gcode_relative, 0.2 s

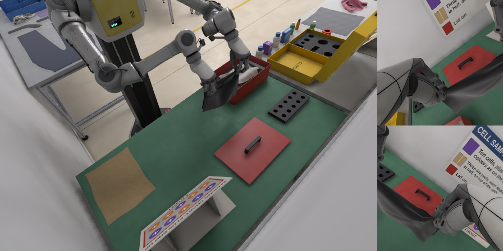R 682 67 1111, 0 0 -100, 100 -1 0, 0, tips 17 43 133, 26 57 135, 6 60 134, -11 47 60. L 683 261 1107, 0 0 -100, -100 1 0, 0, tips 18 -46 134, 26 -58 137, 6 -62 133, -11 -47 60. Base. Camera 1172 -386 1727, -52 33 -79, 65 75 -11

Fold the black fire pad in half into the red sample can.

T1 G91 G1 X4.7 Y23.3 Z1.3
T2 G91 G1 X4.4 Y23.8 Z1.5 A-0.1 B0.1 C0.4 S0.0
